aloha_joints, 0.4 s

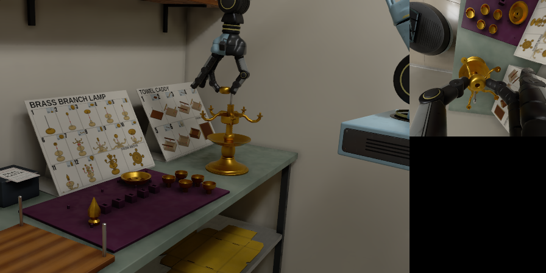R joints 7 22 15 108 -6 48 -12, 676 65 310, 4 2 -100, 92 39 5, 33, tips 0 -30 175, 30 101 174, 0 26 178, -30 94 176. Torso joints 558. Camera -275 1194 476, 66 -72 -23, -73 -68 5
[0.114, 0.388, 0.260, 1.881, -0.108, 0.845, -0.208, 0.21, 0.000, -0.030, 0.175, 0.030, 0.101, 0.174, 0.000, 0.026, 0.178, -0.030, 0.094, 0.176, 0.558]

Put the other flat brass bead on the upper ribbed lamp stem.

[0.199, 0.403, 0.242, 1.814, -0.094, 0.897, -0.323, 0.12, 0.000, -0.011, 0.169, 0.030, 0.108, 0.170, 0.000, -0.002, 0.167, -0.030, 0.094, 0.176, 0.558]
